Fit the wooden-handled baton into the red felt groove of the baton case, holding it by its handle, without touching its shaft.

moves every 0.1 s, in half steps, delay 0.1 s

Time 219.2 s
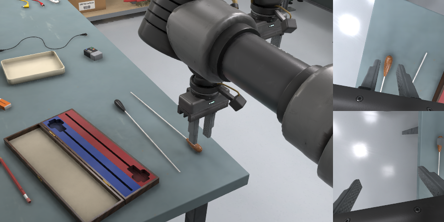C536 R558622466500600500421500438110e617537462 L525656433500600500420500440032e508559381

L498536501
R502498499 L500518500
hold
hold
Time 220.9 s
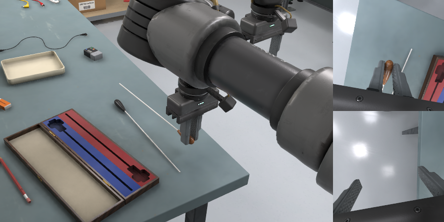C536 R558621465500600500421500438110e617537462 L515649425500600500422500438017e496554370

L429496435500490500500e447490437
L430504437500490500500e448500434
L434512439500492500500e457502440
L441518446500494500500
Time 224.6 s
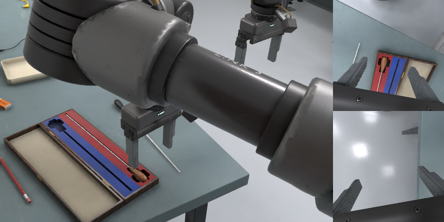C536 R558621465500600500421500438110e617537462 L497636398500600500428500431080e480544345

hold
hold
hold
hold
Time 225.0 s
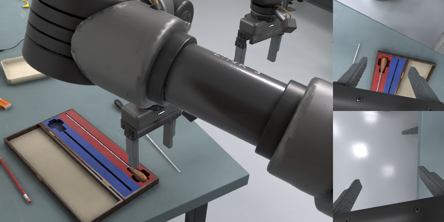C536 R558622466500600500421500438110e617537462 L497636398500600500428500431080e480544345

hold
hold
hold
hold
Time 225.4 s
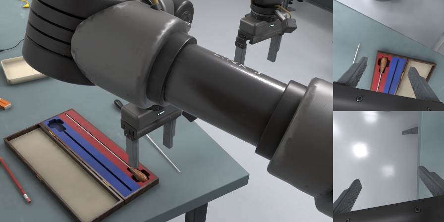C536 R558622465500600500421500438110e617537462 L497636398500600500428500431080e480544345

hold
hold
hold
hold
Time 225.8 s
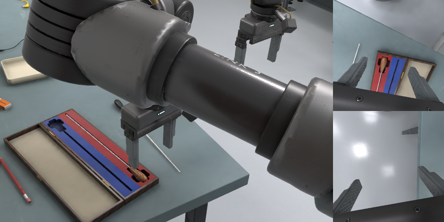C536 R558622465500600500421500438110e617537462 L497636398500600500428500431080e480544345

done
